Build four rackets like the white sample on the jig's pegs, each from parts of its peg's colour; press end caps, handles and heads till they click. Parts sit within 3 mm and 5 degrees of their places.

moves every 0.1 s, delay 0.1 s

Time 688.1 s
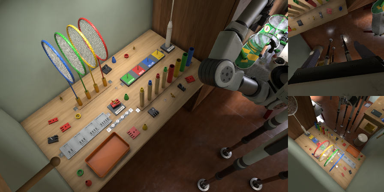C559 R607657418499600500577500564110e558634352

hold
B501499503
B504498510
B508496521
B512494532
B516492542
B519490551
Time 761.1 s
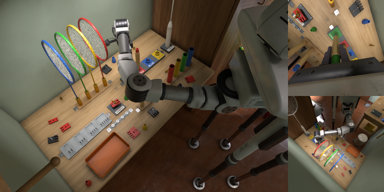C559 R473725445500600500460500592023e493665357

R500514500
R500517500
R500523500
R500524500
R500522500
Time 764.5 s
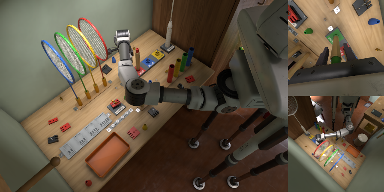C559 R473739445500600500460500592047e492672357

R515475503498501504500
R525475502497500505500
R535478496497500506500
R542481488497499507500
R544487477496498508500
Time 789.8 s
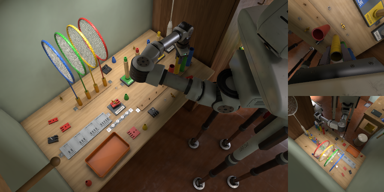C559 R550735453499600500472499596031e497666381

R500479500
R500488500
R500495500
hold
hold
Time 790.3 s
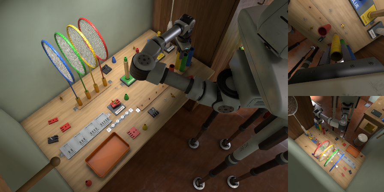C559 R550725453499600500472500596031e497662380

hold
R497496504
R493490510
R487480518
R481471525
R478463530
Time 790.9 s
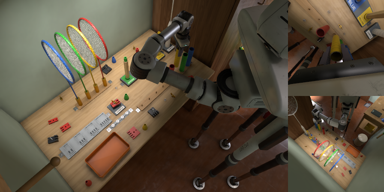C559 R547721457499600500473500596031e498660382

R478460532
R478459532
R478458532
R478458533
R478460534
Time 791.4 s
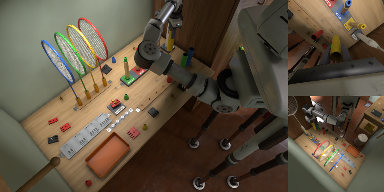C559 R536701473500600500472500596031e503653390

R478465535
R478472535
R479484533
R482496530
R487508522
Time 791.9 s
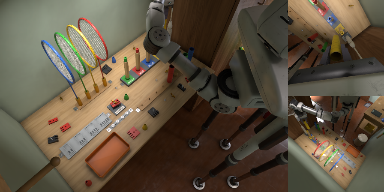C559 R525685490500600500473500596031e513648403

R493514514
R497514506
R499511502
R499506500
hold
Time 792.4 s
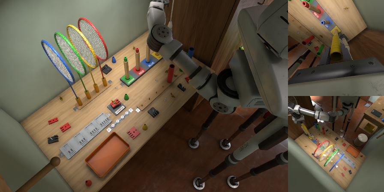C559 R521690496500600500473500596031e515651409

hold
hold
R501513500
R501524501
R500526500
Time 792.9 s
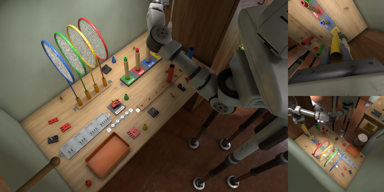C559 R521693496500600500472500596031e515652409

R500518500
R500513500
R501514500
R500521500
R500528500
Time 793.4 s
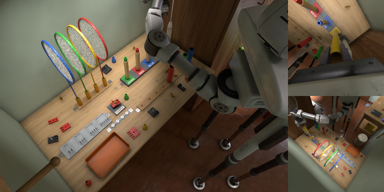C559 R522703497500600500472500596031e512657408

R500536500
R500542500
R500544500
R500544500
R500542500
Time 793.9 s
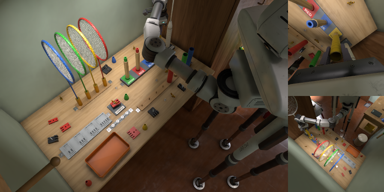C559 R521722497500600500472500596031e510666408

R500539500
R500530500
R500522500
R500511500
hold
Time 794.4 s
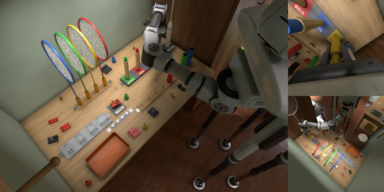C559 R521738497500600500472500596032e508674408

hold
R500503500500500499522
hold
hold
hold
hold
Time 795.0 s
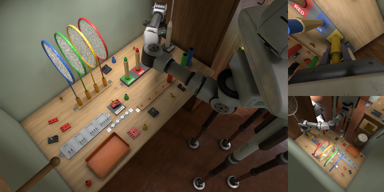C559 R521738497500600500472500596031e508674408

R500500500500500500500
hold
hold
hold
R500495500
R501490500
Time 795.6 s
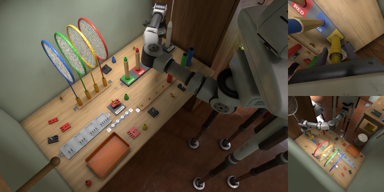C559 R521739497500600500472500596053e508675408

R503482501500501499500
R508477500500502499500
R517473499500504498500
R527474495500506498500
R537479489500507498500
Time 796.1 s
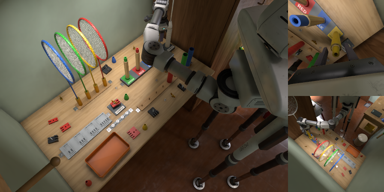C559 R525729497501600500475500597053e509670408

R544485482501507498500
R548492476500507499500
R549498472500507500500
R549505472500506500500
R548510473500506501500
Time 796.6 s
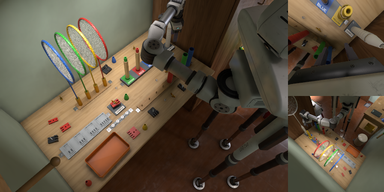C559 R547723487503600501487500599053e508666405

R546516477499505501500
R543522482499505501500
R534528488499504501500
R524531492500503501500
R513530496500502501500
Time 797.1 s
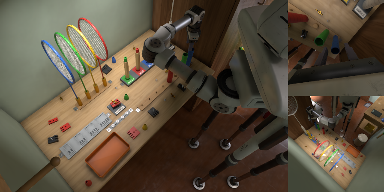C559 R569732477501600500496500600053e510668408

R505526498
R502519500
R500512500
R500505500
hold
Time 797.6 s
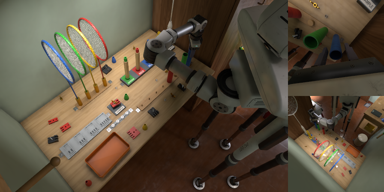C559 R572744476500600500498500600053e511673411

R500500500
hold
R500500500500500500473
hold
hold
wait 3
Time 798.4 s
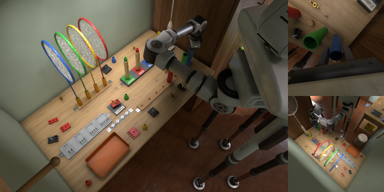C559 R572744476500600500498500600034e511673411

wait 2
R500500500500500500493
R500500500500500500504
R500498500
R500494500
R500489500
R500480500
R500472500
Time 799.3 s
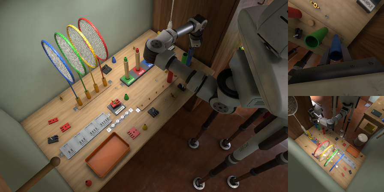C559 R572742476500600500498500600031e511672411

R500468500
R500469500
R500475500
R500483500
R500492500
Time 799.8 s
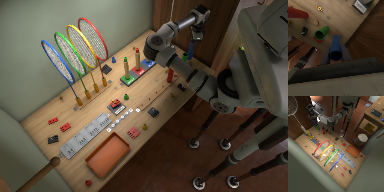C559 R572727476500600500498500600031e511665410

hold
hold
hold
R494496501
R487491503
R476482505
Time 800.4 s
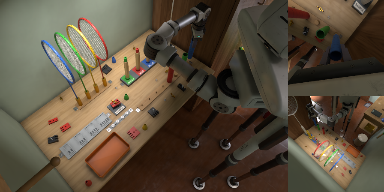C559 R572725476500600500498500600031e511663409

R467475507e492495486
R460469508
R457466507
R456464506
R456464504
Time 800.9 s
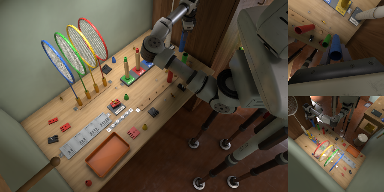C559 R555712479500600500498500600031e508660402

R456464502
R456465500
R455465499
R454468498
R452472499
